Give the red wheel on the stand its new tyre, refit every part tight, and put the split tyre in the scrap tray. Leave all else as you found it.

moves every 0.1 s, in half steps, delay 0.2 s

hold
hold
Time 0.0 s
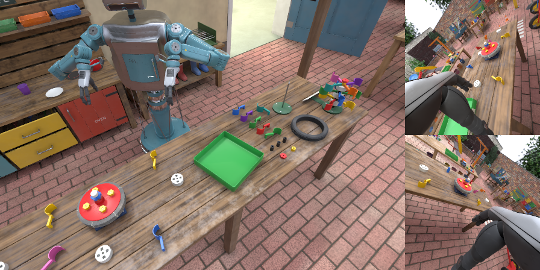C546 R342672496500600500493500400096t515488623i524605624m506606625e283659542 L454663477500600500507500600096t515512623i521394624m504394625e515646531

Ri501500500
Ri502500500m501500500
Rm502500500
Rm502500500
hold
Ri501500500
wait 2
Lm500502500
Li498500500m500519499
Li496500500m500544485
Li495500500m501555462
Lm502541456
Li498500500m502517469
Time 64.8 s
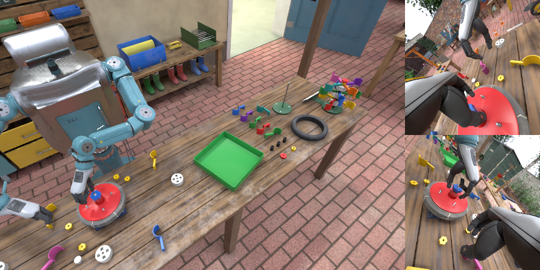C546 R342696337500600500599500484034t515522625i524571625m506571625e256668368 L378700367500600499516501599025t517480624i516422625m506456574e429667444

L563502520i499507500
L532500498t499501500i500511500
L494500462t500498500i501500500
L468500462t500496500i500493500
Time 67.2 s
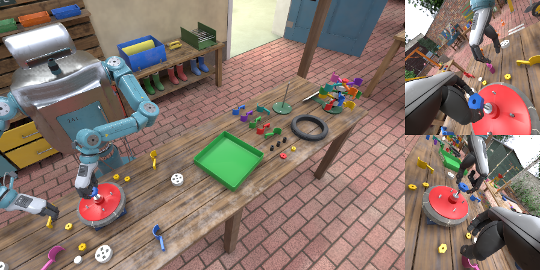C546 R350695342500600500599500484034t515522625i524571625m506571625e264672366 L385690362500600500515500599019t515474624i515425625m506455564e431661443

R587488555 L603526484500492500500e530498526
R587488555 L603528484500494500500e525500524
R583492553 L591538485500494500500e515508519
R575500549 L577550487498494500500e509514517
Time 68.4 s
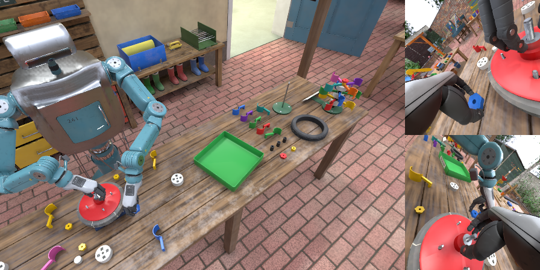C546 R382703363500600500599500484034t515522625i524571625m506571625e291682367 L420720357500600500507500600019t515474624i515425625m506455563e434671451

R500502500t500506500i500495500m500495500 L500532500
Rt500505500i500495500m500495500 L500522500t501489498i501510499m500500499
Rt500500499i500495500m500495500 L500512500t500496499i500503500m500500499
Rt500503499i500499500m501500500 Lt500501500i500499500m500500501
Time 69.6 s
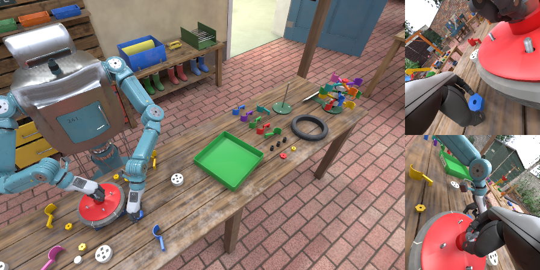C546 R382704363500600500599500484018t515530624i524563625m506563625e291682367 L420728357500600500507500600033t515484624i515417625m506456567e433673452

L498442564500504500500m500501504
L497436580500506500500
L497434588500506502500
L497434588502506502500m500500501
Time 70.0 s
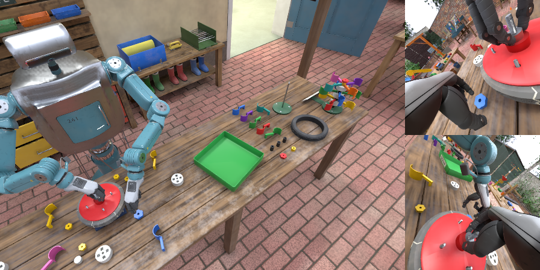C546 R382704363500600500599500484018t515530625i524563625m506563625e291682367 L420715369501600499510501600035t515488624i515419625m506457573e443671462

L497436586502506500500
L497438580502506500500
Rt501514496i499494498m499494498 L498452564502506500500
Rt501512497i499495499m500495499 L497466544
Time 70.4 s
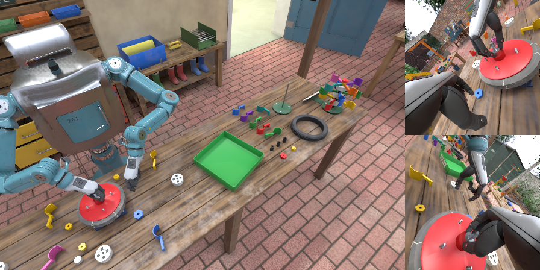C546 R382704363500600500599500484018t515530625i524563625m506563625e291682367 L419702384500600499513501599035t515488624i515419625m506457574e452667476

Rm500495498 L499484522
hold
L502500500
hold
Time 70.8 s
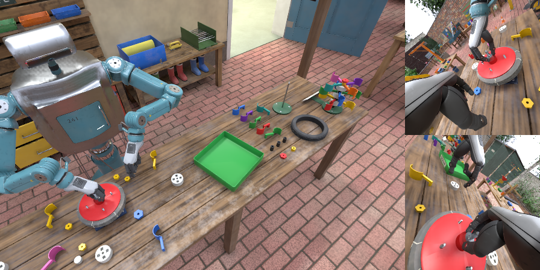C546 R382704363500600500599500484018t515530625i524563626m506563625e291682367 L419696392500600499515501599035t515488624i515419625m506457574e454665480

L500500500
Lt500502500i501496501m500500504
Lt500510501i503488501m499495522
Lt500518500i505482500m498472543
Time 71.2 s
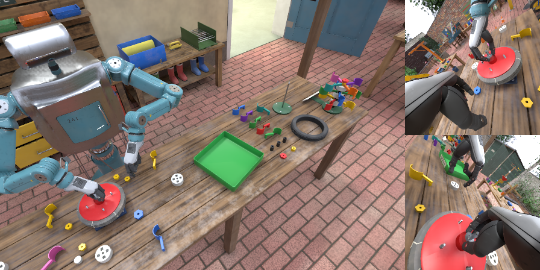C546 R382704363500600500599500484018t515530625i524563626m506563625e291682367 L419696392500600500515500599036t515488624i515418625m506457575e454664480

Lt501520498i506483499m499448543
Lt501515498i506489499m500445527
Li504494499m502466507
Lm502483500
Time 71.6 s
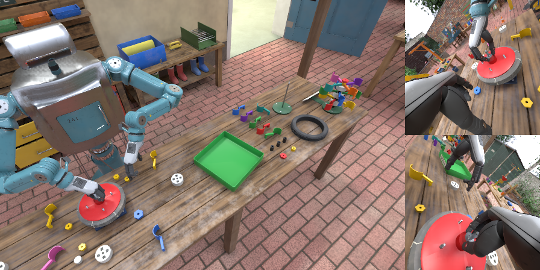C546 R382704363500600500599500484018t515530625i524563626m506563625e291682367 L419696392500600500515500599091t515509624i522397625m505410625e454665480

hold
hold
hold
hold
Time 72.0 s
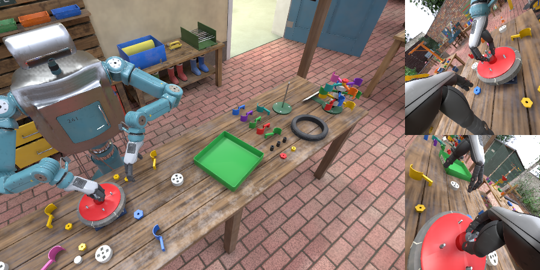C546 R382704363500600500599500484018t515530625i524563626m506563625e291682367 L419696392500600500515500599096t515512623i524395624m507394625e454665480

hold
R500482500
R500460500t502518494i499492497m499492497 L498500498t500493501i500505501m500503500
R500436500t503523492i498489496m499490496 L485502489t500487501i500511501m500509500
R494428502500498500500 L468504474t500485501i500514501m500512500
R469452508500492500500t503525491i498488496m500488495 L447506457t500487500i500511500m500512500e477504443
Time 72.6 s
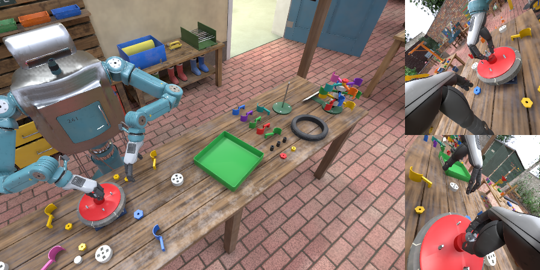C546 R382698363500600500599500484017t515531624i524563625m506563625e293679365 L418696392500600500515500599096t516508624i524398625m506395625e454665478

R441490516500486500500t503523492i498489497m500489496 L431508444t499487500i500511500m500512500
R425528521502482500500 L420508435t499487500i500510500m500512500
R420552523502480500500i498489496m499489495 L418508433t500493500i500510500m500512500
R420562523500478500500t502523492 L416510433t500495500i500504500m500505500
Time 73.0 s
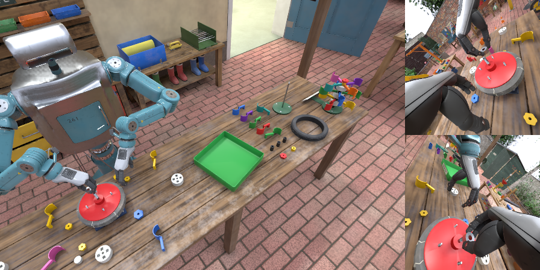C546 R374691365501600500600499491017t516531624i524563625m506563625e283678364 L406698382500600500515500599063t515491624i524414626m506411625e447666464

R418562523500478502500 L418512435i500504500m500505500
R418562523500480502500 L424514439m500502500
R422564523500480500500 L435518446t501488499i499508499m500507499
R433564520502482500500 L460526468t500498500i500502500m500502500
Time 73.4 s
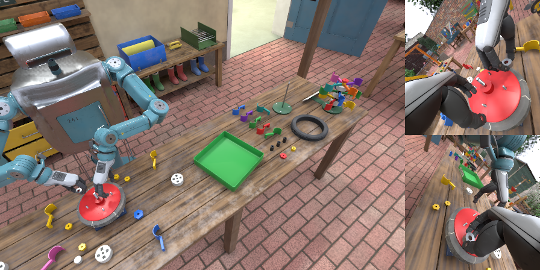C546 R356704370500600500600500506017t515531624i524562625m505563625e262677371 L389700368500600500515500599049t515484624i524421626m506420625e433668448

R447564515502486500500 L485532489t500502500i500499500
R467566510 L500530500
R486566505500496502500 L502522500t500498500i500504500m500503500
R496556500 L500512500m500505500
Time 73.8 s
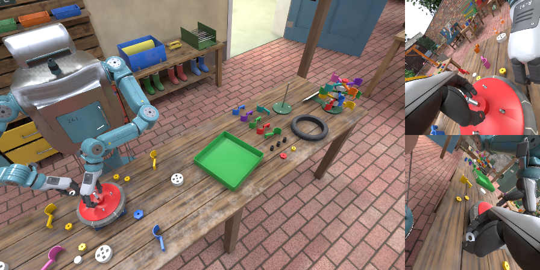C546 R343718374500600500598499518017t515531624i524562625m505563625e249674377 L382706363500600500515500599043t515482624i524424626m506423625e428670445

R500542500500500500500 L500506500t500495500i500505500m500505500
R500528502 Lt500496500i500506500m500505500
R500520500t501518495i499492498m500492497 Lt500501500m500505500
R500510498t500506498i500497499m500497499 Li500501500m500502500
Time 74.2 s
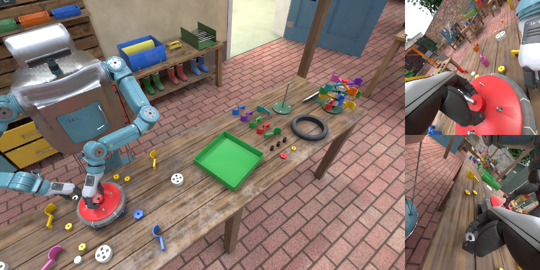C546 R342729374500600500598500519017t515531624i524562625m505563625e249677379 L382708363500600500515500599035t515479624i524429626m506429625e428671445

R500504500t500499500i500501500m500501500 Lt501488498i499506499m500504499
Rt500499500i500501500m500501500 Lt502474494i499511497m500509497
Rt500499500i500502500m500502500 Lt503466489i498516495m499513495
Rt500498500i500502500m500502500 Lm499514494
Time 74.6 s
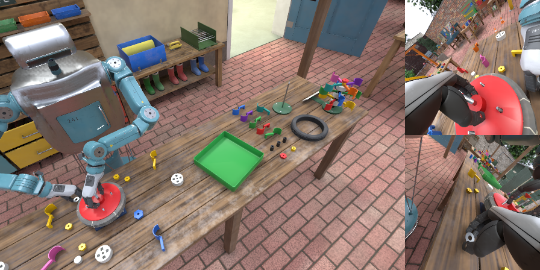C546 R342730374500600500598500519020t515529625i524564625m505564625e249677379 L382708363500600500515500599033t515478624i524431626m506431625e428671445

R500498500t500494500i499506500m500506500 Lt503468489i498518495m499516494
R500480500t500490500i500509500m500509500
R500458496t500492500m501507500
R501436488500506500500t500496500
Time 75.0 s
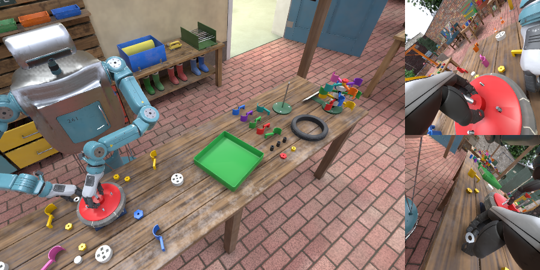C546 R342730374500600500598500519029t515525625i524568625m505569625e249677379 L382708363500600500515500599030t515476624i524431626m506431625e428671445

R499424478500514500500t500500499i500501500m501500500
R500426462500524500500t500495500i500505500m500505500
R499440448500532500500t500489500i500511500m500511500
R500454440500536500500t500484500i500515500m500515500
